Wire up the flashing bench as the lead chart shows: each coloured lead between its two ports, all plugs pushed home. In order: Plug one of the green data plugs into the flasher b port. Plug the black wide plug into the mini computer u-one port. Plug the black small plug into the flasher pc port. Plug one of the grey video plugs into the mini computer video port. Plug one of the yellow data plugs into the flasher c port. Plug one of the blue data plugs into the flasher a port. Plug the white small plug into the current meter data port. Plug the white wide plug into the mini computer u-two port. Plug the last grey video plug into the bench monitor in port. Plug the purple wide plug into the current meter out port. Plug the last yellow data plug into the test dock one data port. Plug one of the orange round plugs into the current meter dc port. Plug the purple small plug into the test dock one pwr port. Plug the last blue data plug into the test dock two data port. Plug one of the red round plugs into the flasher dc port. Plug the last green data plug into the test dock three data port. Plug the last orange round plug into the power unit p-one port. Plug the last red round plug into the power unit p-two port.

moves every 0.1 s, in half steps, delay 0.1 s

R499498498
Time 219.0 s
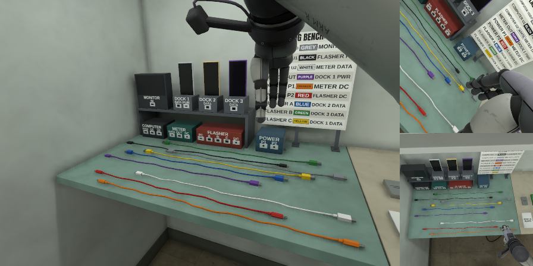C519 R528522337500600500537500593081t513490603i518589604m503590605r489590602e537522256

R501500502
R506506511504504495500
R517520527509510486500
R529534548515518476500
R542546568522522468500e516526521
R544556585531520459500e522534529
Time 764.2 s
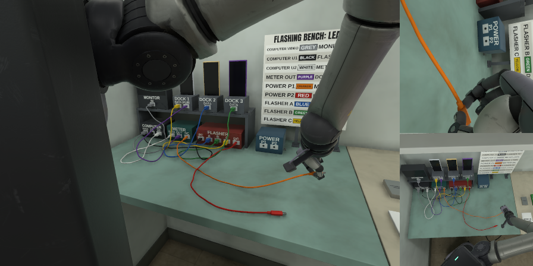C519 R573576376543590503492500600001t515528591i516547591m505537555r492535549e551471316

R445486538500452500500
R446488539500452500500
R443492539500452500500
R443496541500450500500
R443498541500450500500
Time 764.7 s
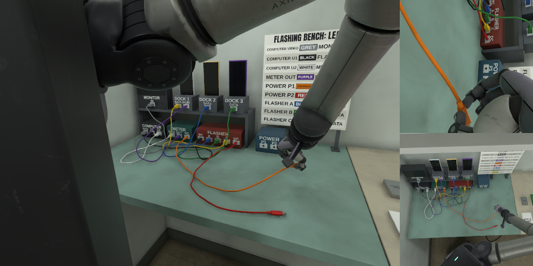C519 R563574384540590517461500592001t515528591i516547591m505537555r492535549e551474312

R443498541500450500500
R443498541500450500500
R443500541500450500500
R444502543500450500500
R444504545500450500500
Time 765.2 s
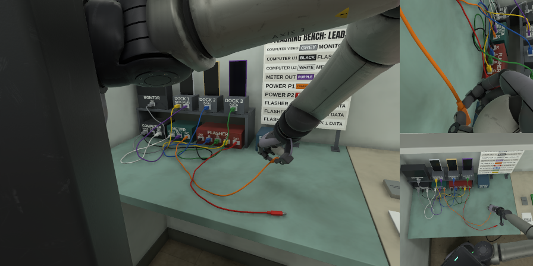C519 R551574392532590529432500573001t515528591i516547591m505537555r492535549e553485308

R450504551501452502500
R469506575501456502500
R494506600501464502500
R523506621500476500500
R543504629
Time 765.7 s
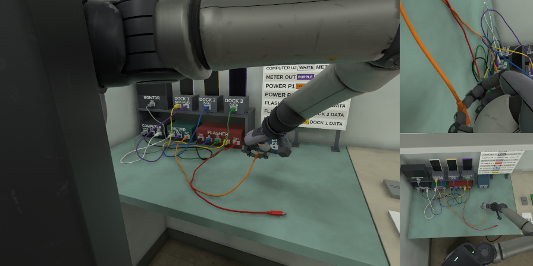C519 R543575405521590538412500548001t515528591i516547591m505537555r492535549e556496316

R552506626t500504498
R552508617t500505498i500496498m500501499r500501499
R545516594i501495497
R532524569t501506498i501494497m500501498r500501498
R519520540t501507497i501493496
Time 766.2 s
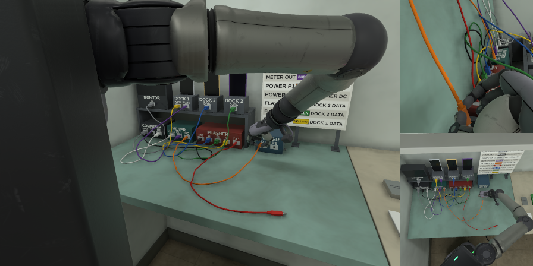C519 R552577429518590539410500543001t515528590i516547591m505537554r492536548e557501340

Rt501506497i501494496
Rt500504498i501496498
Ri501497498m500500501
Rt500503499r500500501
hold
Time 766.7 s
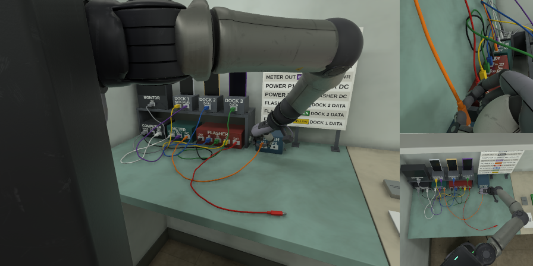C519 R555580434519590539410500543001t515528590i516547591m505538553r492536547e556501347

Rm500499501r500499501
hold
hold
R496498497
hold
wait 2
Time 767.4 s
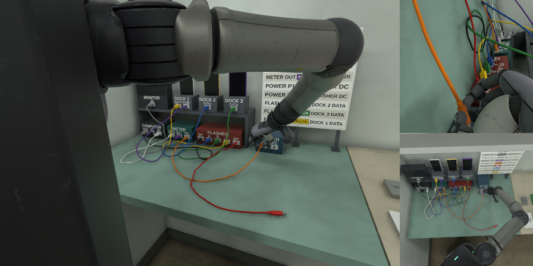C519 R554580434519590539410500543001t515528590i516547591m505537554r492535548e556501347

R500508504500506500500
R502518508500512500500
R504528516500518500500
R508530523499520498500
R509524527
R510512528
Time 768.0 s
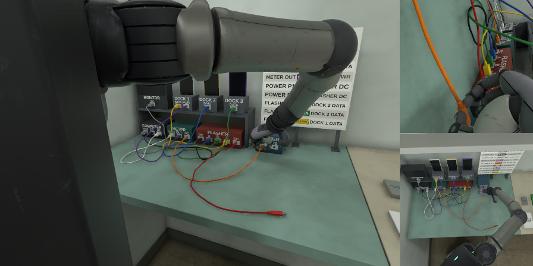C519 R555584436522590537414500550001t515528590i516547591m505537554r492535548e555501350

R508504520502502499500
R504498512
hold
hold
hold
